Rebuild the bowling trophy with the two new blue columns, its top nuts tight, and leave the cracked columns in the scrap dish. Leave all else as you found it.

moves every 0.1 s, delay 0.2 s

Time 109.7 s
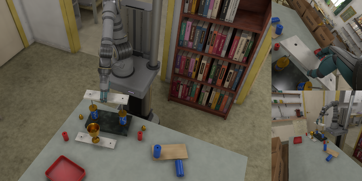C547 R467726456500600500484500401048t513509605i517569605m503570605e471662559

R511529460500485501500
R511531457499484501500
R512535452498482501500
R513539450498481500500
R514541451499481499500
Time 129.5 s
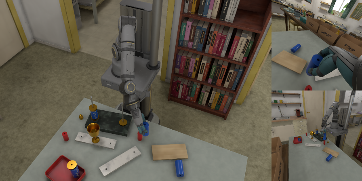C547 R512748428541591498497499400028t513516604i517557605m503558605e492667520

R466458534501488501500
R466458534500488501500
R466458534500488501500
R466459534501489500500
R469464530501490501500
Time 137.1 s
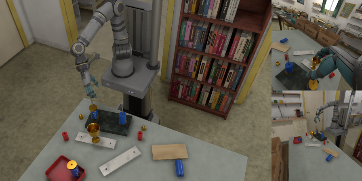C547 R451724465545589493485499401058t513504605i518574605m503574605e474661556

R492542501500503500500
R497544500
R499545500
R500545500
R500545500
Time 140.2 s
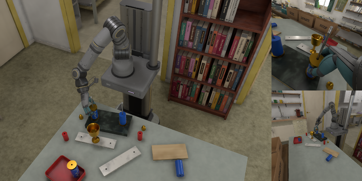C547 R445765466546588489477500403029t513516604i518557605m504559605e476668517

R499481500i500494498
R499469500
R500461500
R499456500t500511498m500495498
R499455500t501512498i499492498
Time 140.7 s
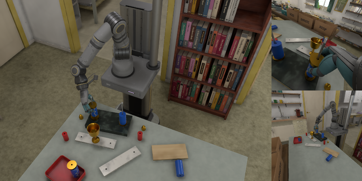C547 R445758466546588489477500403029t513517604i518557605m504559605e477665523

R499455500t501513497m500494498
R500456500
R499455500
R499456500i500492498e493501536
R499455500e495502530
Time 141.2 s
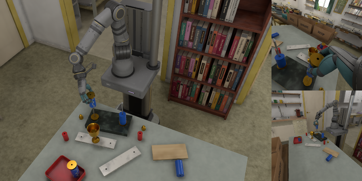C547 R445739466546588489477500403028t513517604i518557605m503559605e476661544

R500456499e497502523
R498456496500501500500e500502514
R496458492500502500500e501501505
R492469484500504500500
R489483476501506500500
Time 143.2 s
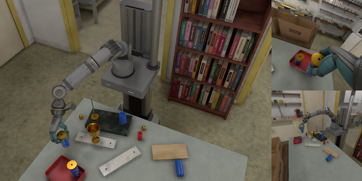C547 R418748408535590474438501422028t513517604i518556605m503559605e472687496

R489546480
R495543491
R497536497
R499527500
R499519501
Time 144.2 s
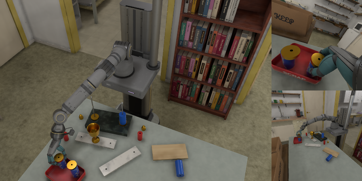C547 R412774397532590470432500427028t513517604i518556605m503559605e463710487

Rt500510499i499494499m500496499
R500500500t500503500i500498500m500498500
R500501500t500499500i500501500m500501500
R500500500t500499500
R500499500t500499500i500502500m500502500
R500492500t500498500i500503500m500503500
R500483500t500495500i500508500m500507500
R499472500t500490500i500514500m500512500
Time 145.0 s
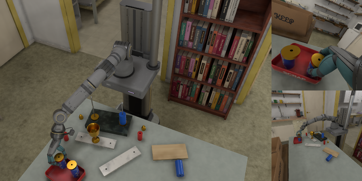C547 R412774397532590470432500427032t513514604i518558605m503560605e463710487

R500467500t500490500i500514500m500512500
R505470497500500501500t500494500
R511479493501500502500
R522488486503500503500
R532492480504500503500
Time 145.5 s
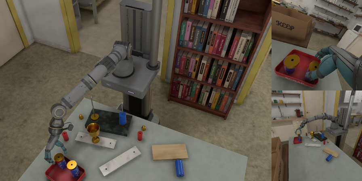C547 R413763396531590470432500427057t512505605i518574605m503574605e465705488

R536495477505500504500
R534496479504500504500
R524501485
R514504491501500502500
R506505496
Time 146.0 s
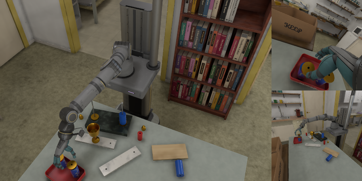C547 R426760388526593476432500427058t512504604i518574605m503574605e471708486

hold
hold
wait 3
R499499501
R499499502
hold
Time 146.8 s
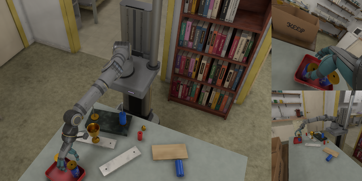C547 R429761386525594477432500427058t512504604i518574605m503574605e473710485

hold
hold
R498505503
R498511506e507501499
R498515506e505502498
R499515504
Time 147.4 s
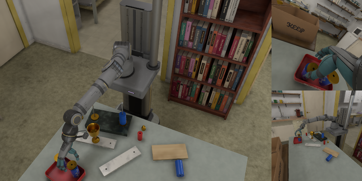C547 R429762387525594476432500427058t512504604i518574605m503574605e473709485

R499511502
R499506501500501500500
hold
hold
hold
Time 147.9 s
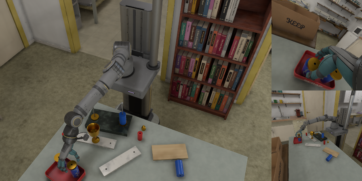C547 R428767388525594476431500427058t512504604i518574605m503574605e475710485

Rt500503500i500497500m500497500
Rt500505500i500495500m500495500
Rt500505500i500495500m500495500
Rt500505500i500495500m500495500
Rt500504500i500495500m500495500
Rt500504500i500495500m500495500
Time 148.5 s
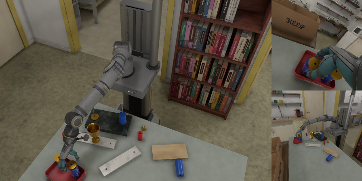C547 R428767388525594476431500428050t513508605i518570605m503570605e475710485

Rt500504500i500495500m500495500
Rt500504500i500495500m500495500
Rt500504500i500495500m500495500
Rt500500499i499500500m500499500
Rt500505499i499498499
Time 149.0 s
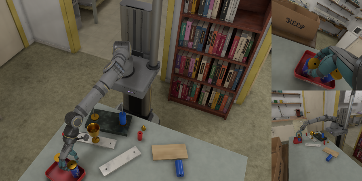C547 R428767388525594476431500428039t513512605i518564605m503564605e475710485

Rt501510499i500495499m500498499
Rt501513499i500493499m500497499
Rm500496499
R499497500t500512498i500492499m500495499
R499490501
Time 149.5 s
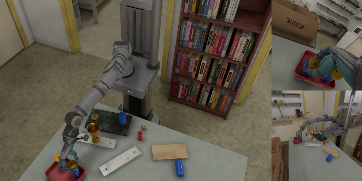C547 R428767388525594476431500428036t513514604i518563605m503563605e475710485

R500479502500499500500
R504467506500497500500
R510458513500494500500
R520459525500489500500
R529465536500485500500e524448524
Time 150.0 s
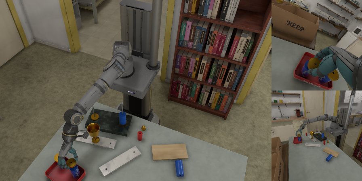C547 R429761389525594477432500427036t513514604i518562605m503563605e475707486

R536474544501481500500
R539479548501479500500
R541482550501478500500
R541482551501477500500
R541482551501477500500e506463544
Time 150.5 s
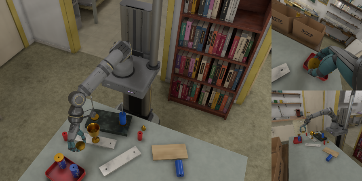C547 R441747404529594483450500414036t513514604i518562605m503563605e484685496

R541482550501477500500e503468545
R541482550501477500500e500471547
R540481550501478500500
R540481550501478500500
R540481550501478500500
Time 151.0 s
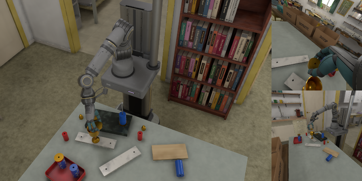C547 R460739426532594493482499402036t513514604i518562605m503563605e486668517

R540482549501477500500
R539483547501478500500
R533486540501481500500
R525490532501486500500
R515500520501491500500
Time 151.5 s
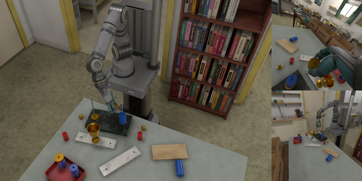C547 R478731448532595505515500401036t513514604i518562605m503563605e479660541

R507508510
R502509503
hold
hold
hold
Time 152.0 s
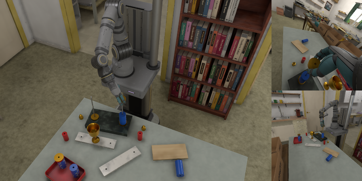C547 R485731457531595509528500404036t513514604i518562605m503563605e475660549

hold
hold
R500500499
R500500498
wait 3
R499502500499500501500
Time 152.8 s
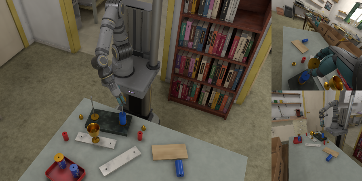C547 R485732457531595510528500404036t513514604i518562605m503563605e475660548

R499505500498500501500
R500507500
R500507500499500501500
R499507500
R499506500
R499504499
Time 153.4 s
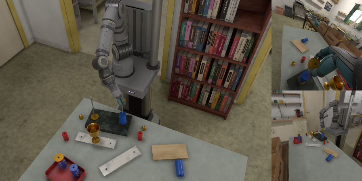C547 R485734457530595508529499404036t513514604i518562605m503563605e475660548

hold
hold
hold
R499502500
R499505500
R499512500
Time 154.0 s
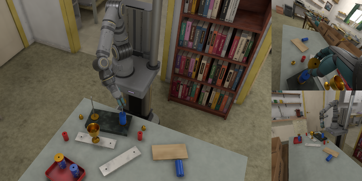C547 R485735457530595508529499404036t513514604i518562605m503563605e476660547

R499520500
R500529501
R500539500
R499542499t500509499i499494499m500497500
R499540499t500506499i499496499m500496499
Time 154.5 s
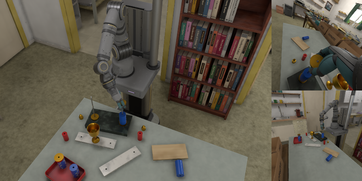C547 R485743457530595508529499404024t513521603i518557604m503559604e478660544

R499533500t500505499i499496499
R499521500t500504500i500496500m500496500
R499510500t500504500i500497500
hold
Ri500498500m500499501
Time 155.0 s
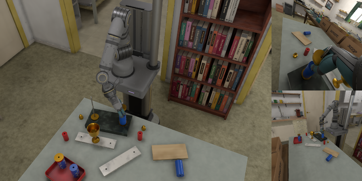C547 R485758457530595508528499404011t513529602i517551604m503553604e484662531

R499500499t501504499i500497500
Rm500501501
Rt501506498i500495499m500500501
hold
hold
Rm500500501
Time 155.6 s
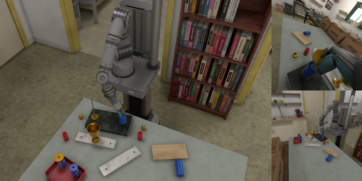C547 R485758457529595508528499404007t513530602i518548604m503550603e484662531

R499499500
hold
hold
Rt500502500i500499500m500501501
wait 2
Rt500502500i500499500
Rt500501500m500500499
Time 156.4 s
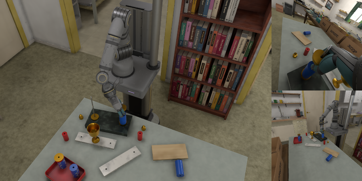C547 R485757457529595508528499404008t513528603i518549604m504550604e484662531

Rt500500499i500500499m500501500
Rt500500499i500501499m500502500
Rt500499500i500502500m500503501
Rt500498500i500503500m500504500
Rt500489501i500512501m500513501
R500500500t500479501i500519501m500517501
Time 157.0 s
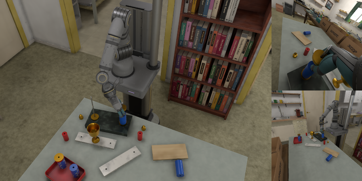C547 R485757457529595508528499404012t513527603i518551604m504551604e484662531

Rt500477501i500520501m500518501
Rt500485501m500515500
Rt500494500m500508500
Rm500503500
Rt500501500
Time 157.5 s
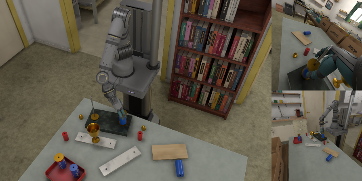C547 R485758457530595508528499404056t513504604i518573605m504573605e484662531

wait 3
R499490500
R499478500
R499461500
R499449500
R499441499
R500441499499500500500
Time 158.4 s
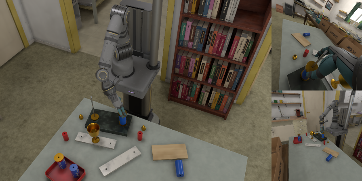C547 R485751457530595508529499404056t513505604i518574605m503574605e482661537

R504453496498498502500
R510470491496495503500
R519490483493491506500
R527506477490488507500
R532516473488486509500
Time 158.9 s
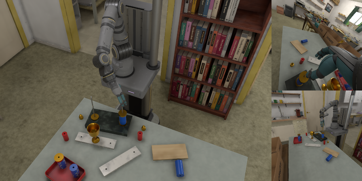C547 R487729455527596506531497405056t513505604i518574605m503574605e475660550

R534521472487485510500
R535523472486484510500
R535523472486484510500
R534523472486484510500
R534522472486484510500
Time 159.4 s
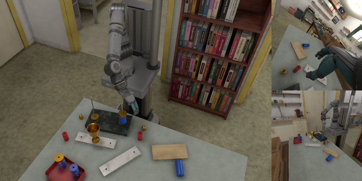C547 R500735444514599494551487415056t513505604i518574605m503574605e482661539

R534522472485485510500
R534522471485485510500e525514471
R533523472486485510500
R533523472486484510500
R534523472486484510500
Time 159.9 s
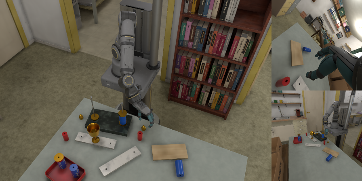C547 R515745430502597474572481433056t513505604i518574605m503574605e493665525

R533522471486484510500
R533522471486484510500
R533522472486484510500
R533523472485484510500
R533523472485484510500
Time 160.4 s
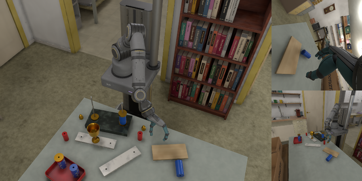C547 R530755417496589455589482457056t513505604i518574605m503574605e503674513

R533523472486484510500e521536478
R532522471486484510500
R532522472486485510500
R530521473486485509500
R523520480490489507500
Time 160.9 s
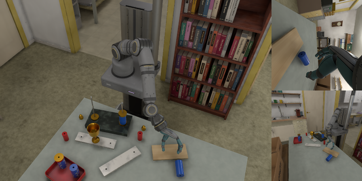C547 R545765404496577437598491483056t513505604i518574605m503574605e511689502

R514517487493493504500
R506511494
hold
hold
R499498500500499500500
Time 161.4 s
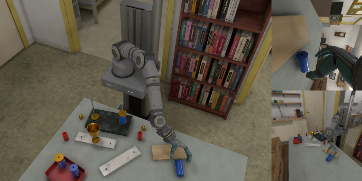C547 R555774395499567426600500499056t513505604i518574605m503574605e514703496

hold
hold
hold
hold
hold
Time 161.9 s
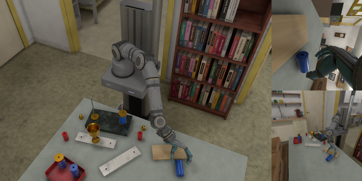C547 R555774395500567426600500500056t513505604i518574605m503574605e514703495

hold
hold
R499499501
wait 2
R499499500
hold
R499502500t500502500i500498500
R499508501t500507500i500496500m500498500
R499515501t500502500i500498500
R499519501t500503500i500498500
R499520501t500499500i500501500m500498500
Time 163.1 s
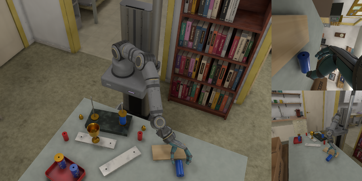C547 R555776395500567426600500500052t513508604i518571605m503574605e514703495

R499518500t500499500i500501500
R499514500i500501500
hold
hold
hold
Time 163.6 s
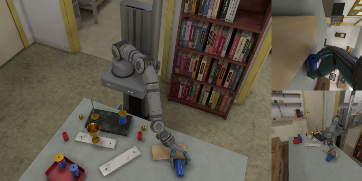C547 R555783395500567426600500500051t513508604i518572605m504571605e514708493

Rt500503500i500497500m500497500
Rt500505500i500495500m500495500
Rt500505500i500495500m500495500
Rt500505500i500495500m500495500
Rt500504500i500495500m500495500
Rt500504500i500495500m500495500
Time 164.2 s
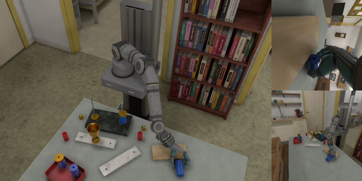C547 R555784395500567426600500500042t513512604i518567605m504567605e514709493

Rt500504500i500495500m500495500
Rt500504500i500495500m500495500
Rt500504500i500496500m500495500
Rt500501500i500499500m500499500
Rt500508498i500496499m500499499
Rt501515496i500492498m500496498
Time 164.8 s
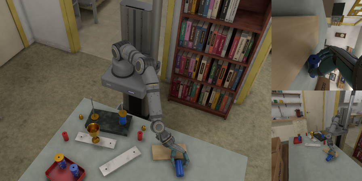C547 R555784395500567426600500500031t513516605i518560605m504560606e514709493

R499498500t501520495i499489497m500494498
R499490500t501518496
R499479501500501500500t501518496i499488497m500492498
R497466502
R493458504501503498500m500493498
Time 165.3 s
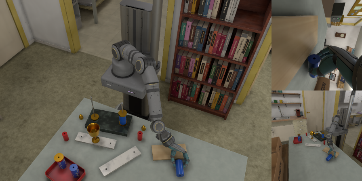C547 R555782395500567426600500499029t513519604i517560605m503560605e514708493

R483459510504506494500
R473464517508509490500
R465470522510512488500e487460518
R461474524511514486500
R459477525512514486500
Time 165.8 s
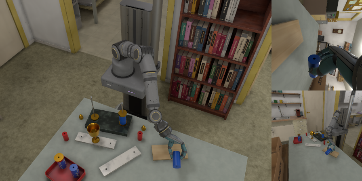C547 R549766399499571430599492491029t513518604i517559605m503560605e512695498

R458478525512515485500
R457479525512514485500
R458479525512515485500
R458479525512514486500
R459478525512514486500
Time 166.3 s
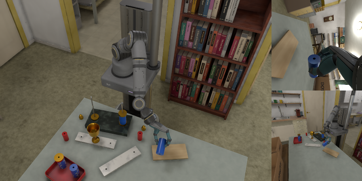C547 R531756411503582443591474467029t513518604i517559605m503560605e504679507

R458479525511514486500
R458479525511515486500
R457479525511515485500
R458479525512514485500
R458479525512514485500
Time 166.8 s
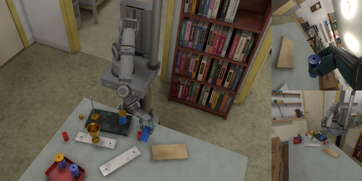C547 R513747423510589456574464443029t513518604i517559605m503560605e494669517

R458479524512514486500
R458479525512514486500
R458479525512514486500
R458479525511514486500
R458480525511514485500
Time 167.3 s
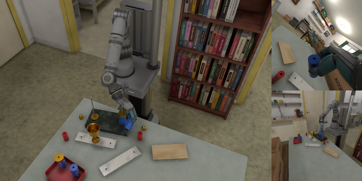C547 R495738434523592469551461423029t513518604i517559605m503560605e485663530

R458480525511514485500
R458480525512515485500
R458480525512515486500
R458480525512514486500
R458480525512514486500
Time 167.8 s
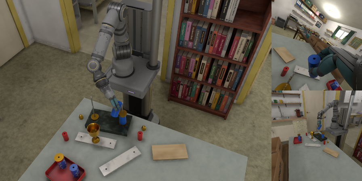C547 R478729446538590478524467408029t513518604i517559605m503560605e479660542

R457480525512514485500
R458480525512514485500
R458481525511514486500
R459481525511514486500
R461484524511514487500
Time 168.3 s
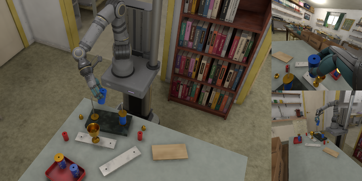C547 R460720457553583483497482402029t513518604i517559605m503560605e476660550

R467494520510511488500
R475506515507509491500t500518495i500488497
R484516508504505495500
R492519504
R497514501
